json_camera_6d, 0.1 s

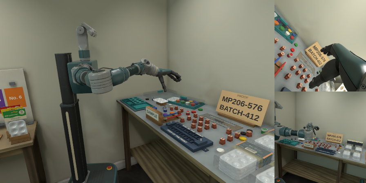R 214 -40 1066, 55 82 12, 72 -55 42, 96, tips 15 -12 123, 21 106 124, 4 106 125, -13 107 122, -28 104 102. Base. Camera 488, -4 -97 -25
{"arm": {"position": [0.214, -0.040, 1.066], "rotation": [-0.411, 0.144, 0.900, 0.724, -0.548, 0.419], "gripper": 0.096, "thumb": [0.015, -0.012, 0.123], "index": [0.021, 0.106, 0.124], "middle": [0.004, 0.106, 0.125], "ring": [-0.013, 0.107, 0.122], "little": [-0.028, 0.104, 0.102]}, "base": [0.000, 0.000, 0.000]}

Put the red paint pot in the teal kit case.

{"arm": {"position": [0.188, 0.010, 1.050], "rotation": [-0.296, -0.083, 0.952, 0.904, -0.347, 0.251], "gripper": 0.096, "thumb": [0.015, -0.012, 0.123], "index": [0.021, 0.106, 0.124], "middle": [0.004, 0.106, 0.125], "ring": [-0.013, 0.107, 0.122], "little": [-0.028, 0.104, 0.102]}, "base": [0.000, 0.000, 0.000]}
